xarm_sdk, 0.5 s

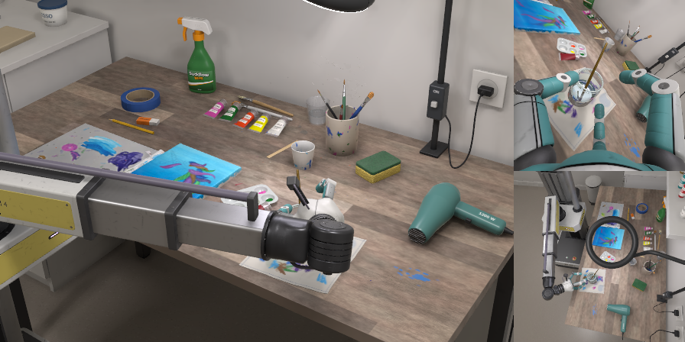R 587 377 152, -60 72 -34, 77 63 -3, 66, tips 0 -41 143, 36 20 143, -36 20 143. Camera 1218 -640 982, -51 68 -53, 81 58 -3
arm.set_servo_cartesian([587.3, 377.1, 152.2, -175.2, -70.0, 124.9])
arm.set_gripper_position(397)
arm.move_thumb(0.0, -41.5, 143.0)
arm.move_index(35.7, 20.2, 143.4)
arm.move_middle(-35.5, 20.5, 143.4)

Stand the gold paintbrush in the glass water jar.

arm.set_servo_cartesian([595.3, 367.7, 152.0, -175.2, -69.9, 125.0])
arm.move_thumb(0.0, -42.2, 143.4)
arm.move_index(36.0, 20.4, 143.5)
arm.move_middle(-35.3, 21.0, 143.5)
